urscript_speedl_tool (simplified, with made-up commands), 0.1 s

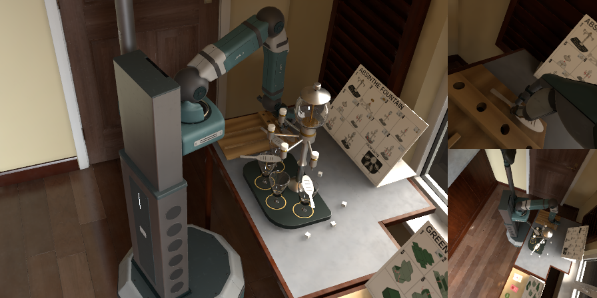R 305 1392 1665, -6 99 11, 89 0 46, 0, tips 21 37 125, 21 58 126, 6 35 76. Base. Camera 1415, 2 67 74, 100 -4 0

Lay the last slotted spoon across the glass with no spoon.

speedl(in_tool([-0.029, 0.006, -0.006, 0.00, 0.00, 0.00]), a=5)
rq_move(255)
set_thumb([0.000, 0.000, 0.000])
set_index([0.000, 0.000, 0.000])
set_middle([0.000, 0.000, 0.000])
set_base([0.000, 0.000, 0.00])
